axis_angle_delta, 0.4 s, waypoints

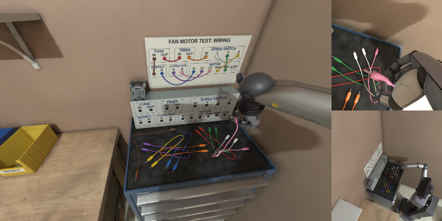R 507 -216 1205, 41 33 -85, -6 -92 -39, 2, tips 14 28 90, 15 47 92, 5 38 52, -8 37 47. Base. Head 6 38. Camera 137 6 1530, 78 8 -61, 10 -100 0

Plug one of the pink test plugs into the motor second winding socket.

position: -2.1 5.0 10.3; rotation: 0.33 -0.16 0.93 19.5; gripper: 0.0; thumb: 0.1 0.6 -0.3; index: 0.1 -0.7 -0.4; middle: 0.0 -0.1 0.1; ring: 0.0 -0.1 0.0
base: 0.0 0.0 0.0
head: -0.8 0.0
